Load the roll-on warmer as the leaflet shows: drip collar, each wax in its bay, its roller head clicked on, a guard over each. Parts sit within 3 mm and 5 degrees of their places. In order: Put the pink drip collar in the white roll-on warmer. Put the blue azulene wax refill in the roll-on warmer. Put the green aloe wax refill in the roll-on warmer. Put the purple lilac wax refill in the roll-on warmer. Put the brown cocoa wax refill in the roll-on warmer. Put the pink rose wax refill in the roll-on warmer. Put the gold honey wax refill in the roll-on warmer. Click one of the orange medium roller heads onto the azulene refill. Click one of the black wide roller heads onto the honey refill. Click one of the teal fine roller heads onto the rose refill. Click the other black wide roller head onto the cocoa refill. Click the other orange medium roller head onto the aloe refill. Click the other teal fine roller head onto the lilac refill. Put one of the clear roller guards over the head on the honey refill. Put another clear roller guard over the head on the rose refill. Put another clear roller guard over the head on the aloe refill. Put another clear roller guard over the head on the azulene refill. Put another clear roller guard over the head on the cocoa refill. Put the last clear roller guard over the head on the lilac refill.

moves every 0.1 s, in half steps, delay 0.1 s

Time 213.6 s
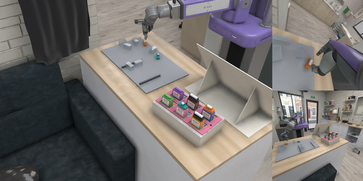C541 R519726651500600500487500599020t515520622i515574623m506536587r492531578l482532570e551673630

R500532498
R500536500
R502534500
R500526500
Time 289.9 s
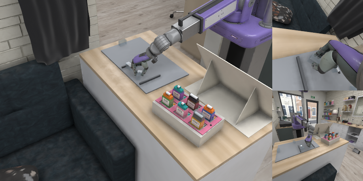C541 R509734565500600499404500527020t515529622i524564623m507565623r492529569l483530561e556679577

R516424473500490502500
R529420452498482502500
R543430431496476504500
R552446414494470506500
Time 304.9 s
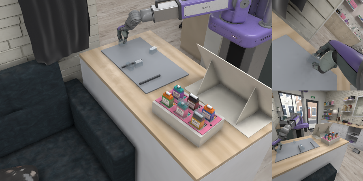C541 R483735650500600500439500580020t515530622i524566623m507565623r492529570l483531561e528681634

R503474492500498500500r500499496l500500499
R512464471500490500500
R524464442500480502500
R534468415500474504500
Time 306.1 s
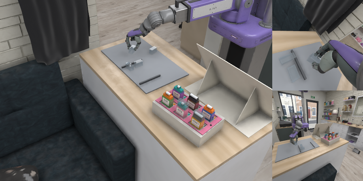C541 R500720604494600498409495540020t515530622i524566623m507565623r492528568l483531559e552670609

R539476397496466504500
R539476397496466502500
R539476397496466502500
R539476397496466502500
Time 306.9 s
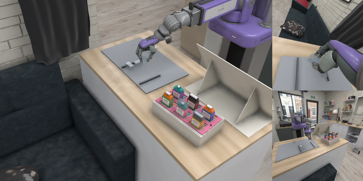C541 R518710558491599491401491491020t515530622i524566623m507565623r492528568l483531559e569663585

R539476397494466502500
R539476397494464502500
R539474397494464500500
R537474397494466500500
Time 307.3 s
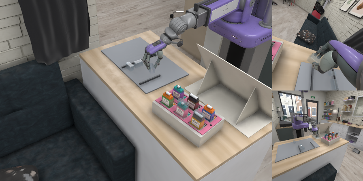C541 R526705537493599486406489468020t515530622i524566623m507565623r492528568l483531559e572660574

R537476397494466500500
R537476397494466500500
R537476399494466500500
R537474399494466500500
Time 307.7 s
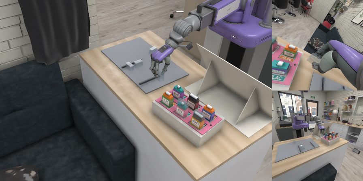C541 R533701518495598482415487449020t515530622i524566623m507565623r492528568l483531559e573658565

R535476403494468500500
R527486424494474500500
R517504451496482498500
R508512475
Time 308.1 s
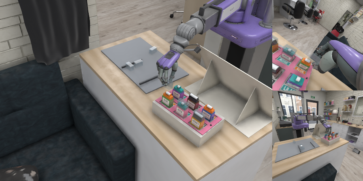C541 R540698499499598479427485433020t515530622i524566623m507565623r492528568l483531559e573655551

R501508492498496498500
hold
R498498504498500500500
hold
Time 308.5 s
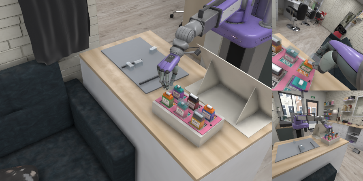C541 R540700498500598478428485432020t515530622i524566623m507565623r492528568l483531559e573657550

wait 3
R500496504
R498496506
hold
hold
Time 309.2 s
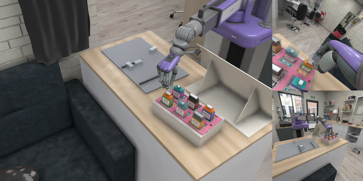C541 R540700498500598478428485432020t515530622i524566623m507565623r492528568l483531559e573657551

hold
R502500504500500502500
R504504504
R504512504500500502500
R502516502
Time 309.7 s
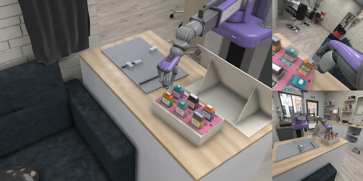C541 R540700498499598478428484432020t515530622i524566623m507565623r492528568l483531559e573657551

R502516504
R502514506
R502510506
R500506504
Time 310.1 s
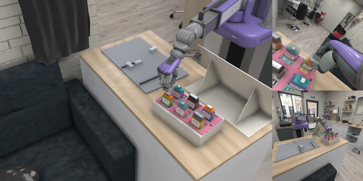C541 R541704499499598478428484432020t515530622i524566623m507565623r492528568l483531559e574660551

R500502502
R498498500
R496498498
R494498496
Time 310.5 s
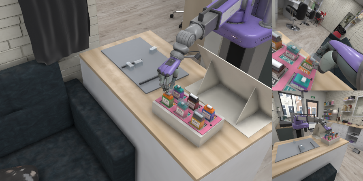C541 R541705498499598478428484432020t515530622i524566623m507565623r492528568l483531559e574661551

R494498498502500498500
R496496498506500494500
R496496498511498489500
R496498496515498485500
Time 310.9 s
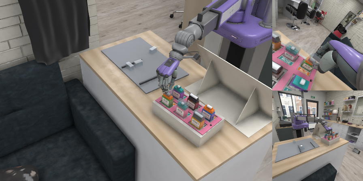C541 R540705497502598481428488432020t515530622i524566623m507565623r492528568l483531559e571660548

R498500496513498487500
R504500498507500491500
R506500500504500496500
R506500500
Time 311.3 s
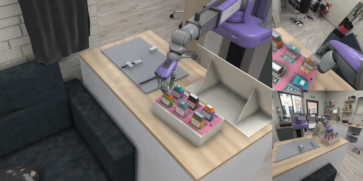C541 R540705496509599488428498430020t515530622i524566623m507565623r492528568l483531559e568658545

R504500500502500502500
R502502500502500504500
R502504502504500506500
R502504502509500509500
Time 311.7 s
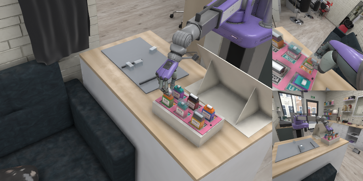C541 R541706496509599490428499430020t515530622i524566623m507565623r492528568l483531559e569658543

R504504500513500513500
R504504498515500513500
R502504500511500509500
R502504502
